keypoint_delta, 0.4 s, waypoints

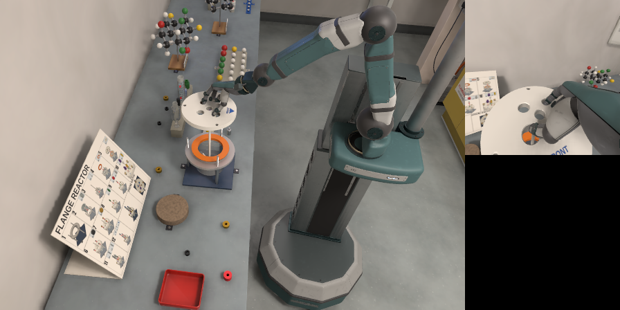R -32 851 976, -44 83 -34, -65 -3 76, 25, tips 16 25 123, 14 83 124, 7 45 62. Base. Camera 1173, 4 74 67, 100 -5 0

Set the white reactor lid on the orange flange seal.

R508621491494500508513501485t507548475i509440473m500500500 B500500500
